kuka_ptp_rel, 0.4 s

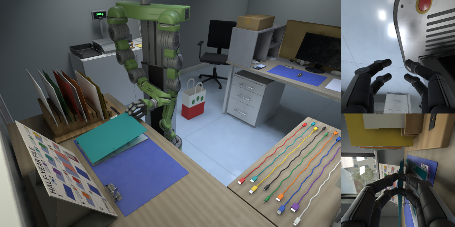R joints -70 18 24 43 55 110 56, 487 181 930, 94 -35 -1, -2 -3 -100, 0, tips 18 -5 146, 18 5 145, -18 5 145, -18 -5 145. L joints 2 -24 9 45 156 58 -115, 42 226 404, -33 11 -94, -26 -97 -2, 29, tips 18 23 146, 18 -22 147, -18 -22 147, -18 22 147. Torso joints 662. Base. Camera 1228 860 1576, -73 -41 -55, -49 87 1

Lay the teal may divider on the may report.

R: PTP_REL {A1 -0.05, A2 0.88, A3 -1.27, A4 -1.19, A5 -0.02, A6 0.06, A7 1.55}
R: GRIP(0.2)
L: GRIP(29.4)
